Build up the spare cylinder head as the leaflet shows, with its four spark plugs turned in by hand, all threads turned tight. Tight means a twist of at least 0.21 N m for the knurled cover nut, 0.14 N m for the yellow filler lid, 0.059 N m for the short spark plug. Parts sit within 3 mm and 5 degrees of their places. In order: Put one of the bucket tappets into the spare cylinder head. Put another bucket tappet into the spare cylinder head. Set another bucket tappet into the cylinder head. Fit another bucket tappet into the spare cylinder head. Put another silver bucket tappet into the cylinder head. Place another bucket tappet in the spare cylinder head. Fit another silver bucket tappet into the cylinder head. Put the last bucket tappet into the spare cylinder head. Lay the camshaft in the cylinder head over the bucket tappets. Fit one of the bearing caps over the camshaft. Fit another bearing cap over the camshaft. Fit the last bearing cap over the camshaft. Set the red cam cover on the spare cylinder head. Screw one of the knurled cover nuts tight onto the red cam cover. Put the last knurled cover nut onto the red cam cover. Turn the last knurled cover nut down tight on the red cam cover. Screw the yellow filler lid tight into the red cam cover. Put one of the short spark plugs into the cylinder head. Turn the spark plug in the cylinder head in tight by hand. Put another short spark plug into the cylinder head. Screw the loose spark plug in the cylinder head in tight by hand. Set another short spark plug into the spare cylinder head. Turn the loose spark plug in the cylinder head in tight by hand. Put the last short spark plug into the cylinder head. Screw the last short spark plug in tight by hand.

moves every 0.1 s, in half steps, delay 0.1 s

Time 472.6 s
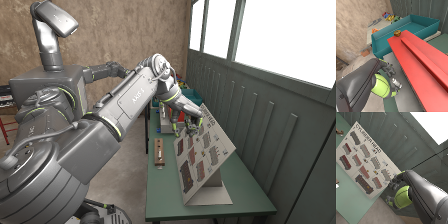C524 R514568367500600500594500535025t515527624i524567626m506567625r490540566l479539560e460546294 L488622558526597502508500400035t516481625i523431625m506431625r490460566l479461560e404552539

L494500531t502489499
L480500530t506488499
L478500489t506492499
L487498430t502500500e502492501
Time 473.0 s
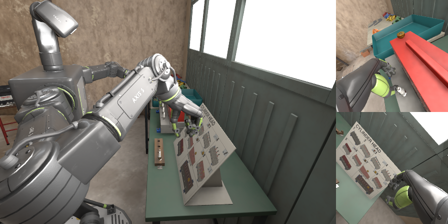C524 R514568368500600500594500535025t515527624i524567626m506567625r490540566l479539560e460546294 L486622564525597502509500400028t514474624i523431625m506431625r490460566l479461560e402553539

L515496436t500503500
L542496484t499504501
L533498513
L500498517498500499500
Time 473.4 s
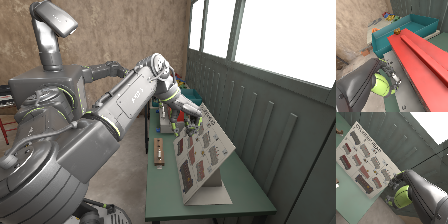C524 R514568367500600500594500535025t515527624i524567626m506567625r490540566l479539560e460546294 L489622555525597503509501400028t515474624i523431625m506431625r490460566l479461560e406552538

L480498517
L476498522
L486498525
L498498529t499492498
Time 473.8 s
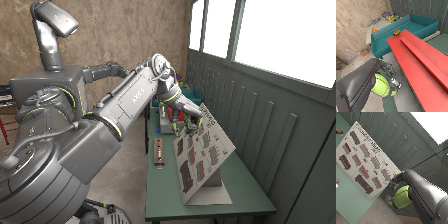C524 R514568367500600500594500535025t515527624i524567626m506567625r490540566l479539560e460546294 L488622558526597502508499400036t516482625i523431625m506431625r490460566l479461560e404552539

L493500532t501489498
L479500532t505486498
L479500492t506488498
L488498433t502498500e503496500
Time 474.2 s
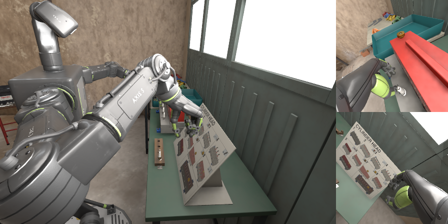C524 R515569367500600500594500535025t515527624i524567626m506567625r490540566l479539560e460546294 L486622564526597502509500400029t514475624i523431625m506431625r490460566l479461560e402553539

L514496435t500503501e529496492
L542496481e546500485
L533500513
L500498517
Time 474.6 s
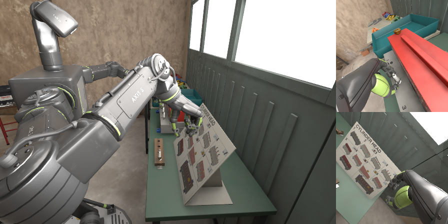C524 R514569367500600500594500535025t515527624i524567626m506567625r490540566l479539560e460546294 L489622555526597502509500400028t515474624i523431625m506431625r490460566l479461560e406552538

L478498519t500501500
L476498522
L486498525t499495499
L498498529t499492499
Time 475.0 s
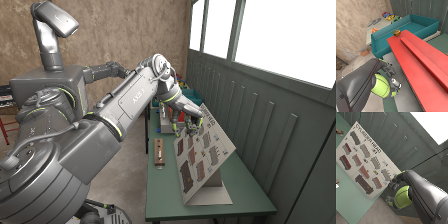C524 R514568367500600500594500535025t515527624i524567626m506567625r490540566l479539560e460546294 L488622558526597502508500400036t516482625i523431625m506431625r490460566l479461560e404552539

L493498532t501489499
L480500530t505487499
L480500490t506490499
L488498433t502499500e503496500
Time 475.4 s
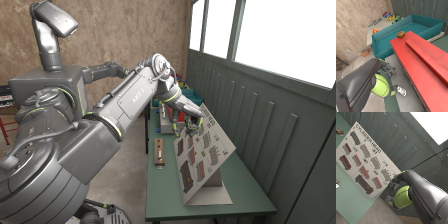C524 R515568368500600500594500535025t515527624i524567626m506567625r490540566l479539560e460546294 L486622564526597502509500400029t514474624i523431625m506431625r490460566l479461560e402553539

L514496435t500503500e529496492
L542496481t499505501e546498485
L532500514e534504488
L500498517
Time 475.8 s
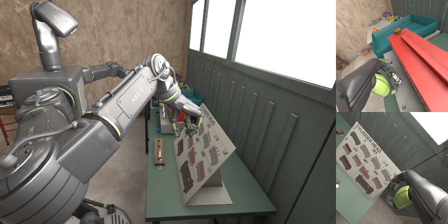C524 R514568367500600500594500535025t515527624i524567626m506567625r490540566l479539560e460546294 L487622554526597502509500400028t515473624i523431625m506431625r490460566l479461560e406552538

L478498519
L476498522
L486498525t499495499
L498500529t499491499
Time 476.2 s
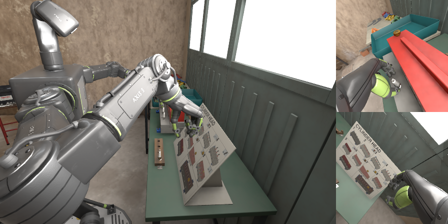C524 R514569367500600500594500535025t515527624i524567626m506567625r490540566l479539560e460546293 L488622558526597502508499400037t515482625i523431625m506431625r490460566l479461560e404552539

L493500532t501488498
L480500530t505486498
L478498489t506489499
L486498432t502499500
